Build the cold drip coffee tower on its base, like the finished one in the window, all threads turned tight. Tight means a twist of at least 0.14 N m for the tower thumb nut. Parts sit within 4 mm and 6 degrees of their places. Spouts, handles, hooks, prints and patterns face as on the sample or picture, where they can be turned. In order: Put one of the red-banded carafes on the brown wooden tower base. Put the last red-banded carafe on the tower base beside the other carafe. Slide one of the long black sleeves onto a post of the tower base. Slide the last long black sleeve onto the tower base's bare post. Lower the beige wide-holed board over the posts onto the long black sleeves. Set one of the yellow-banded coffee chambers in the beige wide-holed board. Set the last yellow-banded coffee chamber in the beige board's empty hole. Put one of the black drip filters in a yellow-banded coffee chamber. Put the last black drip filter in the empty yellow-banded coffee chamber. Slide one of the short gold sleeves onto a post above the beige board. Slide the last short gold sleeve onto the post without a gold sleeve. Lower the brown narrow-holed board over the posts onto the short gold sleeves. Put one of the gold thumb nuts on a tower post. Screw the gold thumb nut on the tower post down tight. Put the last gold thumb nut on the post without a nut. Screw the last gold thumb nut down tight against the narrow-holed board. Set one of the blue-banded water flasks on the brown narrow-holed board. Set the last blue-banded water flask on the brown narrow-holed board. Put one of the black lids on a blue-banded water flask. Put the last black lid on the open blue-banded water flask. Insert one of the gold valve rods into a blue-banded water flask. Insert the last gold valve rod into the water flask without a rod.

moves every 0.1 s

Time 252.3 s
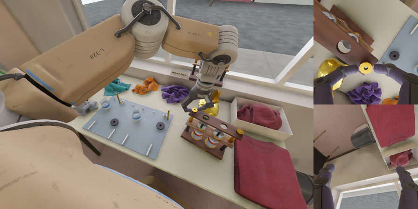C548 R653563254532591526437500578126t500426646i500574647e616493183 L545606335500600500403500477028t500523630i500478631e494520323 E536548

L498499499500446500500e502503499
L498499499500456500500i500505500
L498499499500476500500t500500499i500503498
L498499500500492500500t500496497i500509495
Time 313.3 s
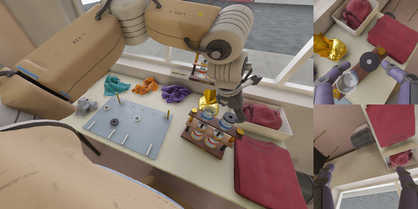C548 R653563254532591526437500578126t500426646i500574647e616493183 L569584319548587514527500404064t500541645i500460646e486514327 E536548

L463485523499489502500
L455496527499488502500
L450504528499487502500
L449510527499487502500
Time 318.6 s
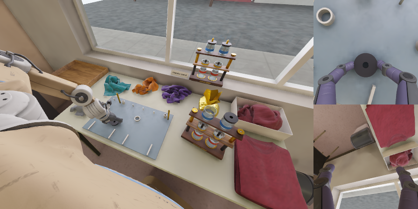C548 R653563254532591526437500578126t500426646i500574647e617493184 L438650350502594534600500493044t500530645i500470646e395544323 E536548

L500495499
L501489499i500526492
L504481500500502500500
L509474501500504500500
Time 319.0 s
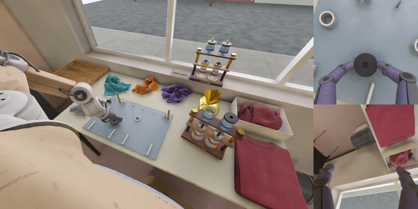C548 R653562254532591526437500578126t500426646i500574647e617493183 L439646350503594534600500492044t500530645i500470646e393543322 E536548

L517468502500507500500
L526466503500510500500
L537467503500514500500
L545469503500517501500
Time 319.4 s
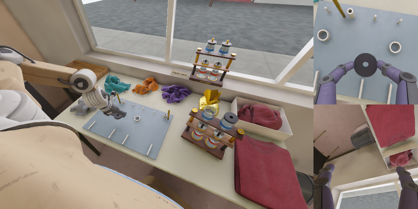C548 R653563254532591526437500578126t500426646i500574647e617493184 L449633351508594534598499478044t500530645i500470646e395541324 E536548

L549470503500518501500
L550472501500518500500
L549473499500518500500
L548472498500518500500
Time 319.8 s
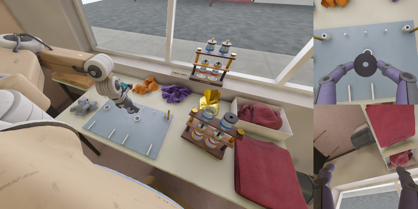C548 R653563254532591526437500578126t500426646i500574647e617493183 L470621352516594530588500453044t500530645i500470646e409537335 E536548

L549472497500517500500
L550473495500517500500
L549474494500517500500e540484513
L549473492500517499500e538479509
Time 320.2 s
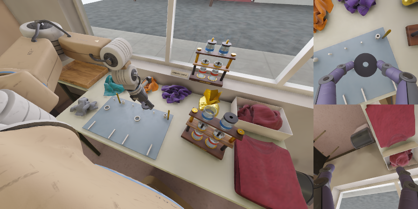C548 R653563254532591526437500578126t500426646i500574647e617493183 L491611350523594525574501433044t500530645i500470646e425532341 E536548

L549473491500517499500e539473505
L549474489500517500500
L549473488500517500500
L549473487500517499500
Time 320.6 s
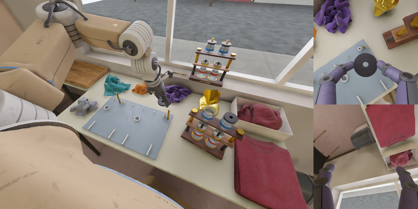C548 R653563254532591526437500578126t500426646i500574647e617493183 L512600346528594519555501417044t500530645i500470646e442522343 E536548

L548474485500516499500
L546475484500516499500
L547475482500517499500
L547476481500517500500
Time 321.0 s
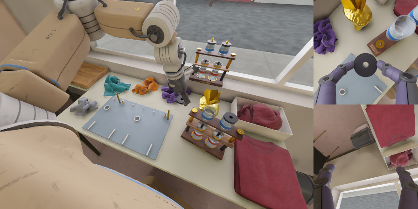C548 R653563254532591526437500578126t500426646i500574647e616493183 L532590339532594512534500406044t500530645i500470646e458516340 E536548

L546482479500516500500
L543488479500515499500
L536493481500514499500
L528497485500511499500
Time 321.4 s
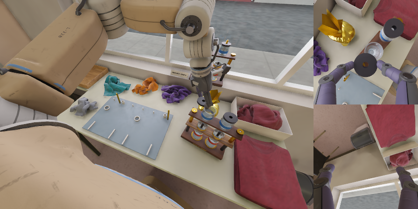C548 R653563254532591526437500578126t500426646i500574647e616493183 L550585331533594504512500401044t500530645i500470646e474513334 E536548

L519499489500507499500
L513500491500505499500
L506499495
hold
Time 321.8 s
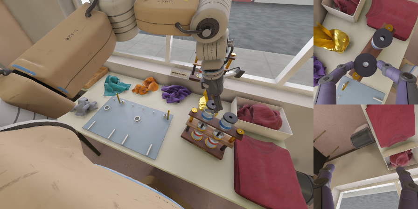C548 R653563254532591526437500578126t500426646i500574647e616493183 L557585327534594501504500400044t500530645i500470646e479513331 E536548

hold
L498499500
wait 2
L498499500
L497499500
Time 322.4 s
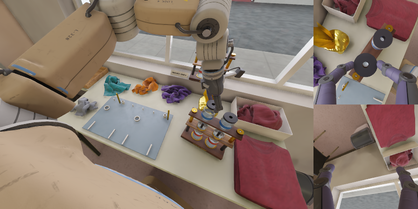C548 R653563254532591526437500578126t500426646i500574647e616493183 L557585327534594501504500400044t500530645i500470646e479513332 E536548

L496499500
hold
hold
hold
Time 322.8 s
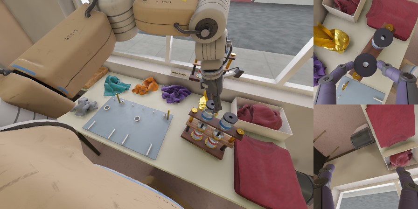C548 R653563254532591526437500578126t500426646i500574647e616493183 L557585327534594501504500400044t500530645i500470646e479513332 E536548

L499502500
L499505500
L499508499
L499509499
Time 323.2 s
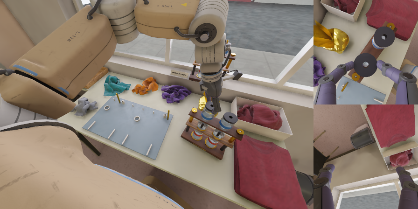C548 R653563254532591526437500578126t500426646i500574647e616493183 L557588327534594501504500400044t500530645i500470646e479515332 E536548

L499509499
L499508500
L498506499
L498503499
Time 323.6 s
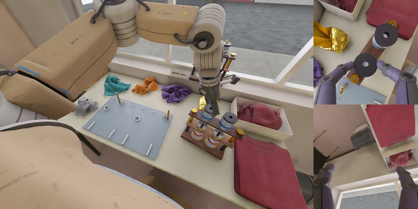C548 R653563254532591526437500578126t500426646i500574647e616493183 L557592327534594501504500400044t500530645i500470646e480517333 E536548

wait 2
Lt500491498i500514497
Lt500499500i500501500
Lt500502500i500498500
Lt500504500i500496500
